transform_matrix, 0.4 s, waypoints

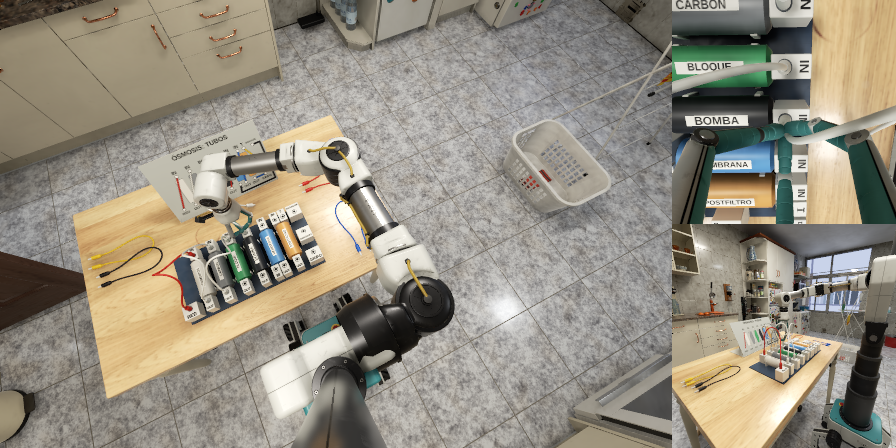R 526 109 111, 0 0 -100, 86 -51 0, 1, tips 0 -5 199, 7 3 200, -6 5 200. Base. Camera 45 -27 1123, 32 -16 -93, -44 -90 0
matrix: 0.512 0.859 0.000 0.526 0.859 -0.512 0.000 0.109 0.000 0.000 -1.000 0.111; gripper: 0.001; thumb: 0.000 -0.005 0.199; index: 0.007 0.003 0.200; middle: -0.006 0.005 0.200
base: 0.000 0.000 0.000

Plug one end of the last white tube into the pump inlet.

matrix: 0.512 0.859 -0.001 0.527 0.859 -0.512 -0.002 0.108 -0.002 0.001 -1.000 0.109; gripper: 0.017; thumb: 0.000 -0.015 0.200; index: 0.013 0.009 0.200; middle: -0.013 0.007 0.199
